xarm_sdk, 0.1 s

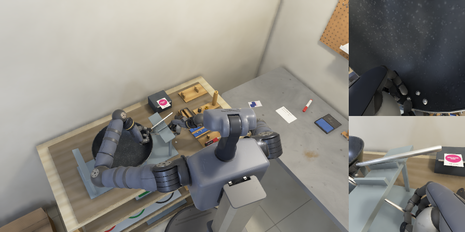R 477 75 104, -23 62 -75, 97 24 -10, 0, tips 18 41 105, 19 56 107, 7 45 63, -11 43 56, -22 42 51. L 459 196 183, 11 -87 -48, 69 -28 67, 4, tips 17 -33 106, 18 -61 108, 7 -43 74, -10 -40 66, -21 -39 59. Base. Camera -417 386 1478, 58 -22 -78, -33 -94 2
right.set_servo_cartesian([477.4, 75.1, 103.8, -172.4, -40.6, 98.9])
right.set_gripper_position(0)
right.move_thumb(17.8, 41.3, 105.3)
right.move_index(18.7, 55.6, 107.5)
right.move_middle(6.9, 44.9, 62.9)
right.move_ring(-10.5, 43.2, 56.3)
right.move_little(-22.1, 42.0, 51.2)
left.set_servo_cartesian([459.1, 195.6, 182.7, 125.6, 35.1, 29.5])
left.set_gripper_position(35)
left.move_thumb(17.2, -33.0, 106.3)
left.move_index(18.0, -60.6, 107.7)
left.move_middle(6.6, -43.4, 73.8)
left.move_ring(-10.0, -40.2, 66.1)
left.move_little(-21.4, -39.1, 59.4)
base.move(0.0, 0.0, 0.0)

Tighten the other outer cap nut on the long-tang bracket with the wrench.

right.set_servo_cartesian([480.9, 76.8, 104.6, -190.8, -40.1, 103.3])
right.move_thumb(22.1, 65.0, 86.6)
right.move_index(28.0, 24.9, 75.3)
right.move_ring(-9.9, 42.5, 55.8)
right.move_little(-21.7, 42.1, 51.2)
left.set_servo_cartesian([459.5, 196.2, 182.6, 125.6, 34.9, 29.4])
left.move_thumb(17.2, -32.5, 106.4)
left.move_index(17.6, -60.4, 107.5)
left.move_middle(6.6, -43.5, 74.1)
left.move_ring(-10.0, -40.2, 66.3)
left.move_little(-20.9, -39.3, 59.0)
